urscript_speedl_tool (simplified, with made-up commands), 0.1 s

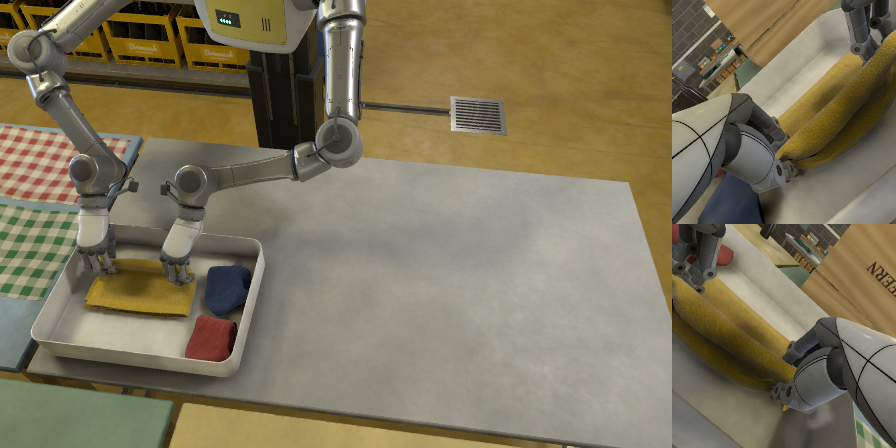R -538 1027 680, -2 99 -15, 4 -14 -99, 6, tips 17 41 134, 26 62 136, 8 64 136, -12 57 133. L -362 1028 657, -2 99 -14, 29 14 95, 9, tips 17 -38 134, 24 -63 135, 7 -64 135, -12 -56 130. Base. Camera 1065, 1 79 62, 100 -1 0

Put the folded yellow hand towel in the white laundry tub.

right: speedl(in_tool([-0.004, -0.005, 0.006, 0.06, -0.02, -0.01]), a=5)
right: rq_move(255)
right: set_thumb([0.000, 0.000, 0.000])
right: set_index([0.000, 0.000, 0.000])
right: set_middle([0.000, 0.000, 0.000])
right: set_ring([0.000, 0.000, 0.000])
left: speedl(in_tool([0.002, 0.006, 0.006, -0.05, 0.00, 0.00]), a=5)
left: rq_move(255)
left: set_thumb([0.000, 0.000, 0.000])
left: set_index([0.000, 0.000, 0.000])
left: set_middle([0.000, 0.000, 0.000])
left: set_ring([0.000, 0.000, 0.000])
set_base([0.000, 0.000, 0.00])
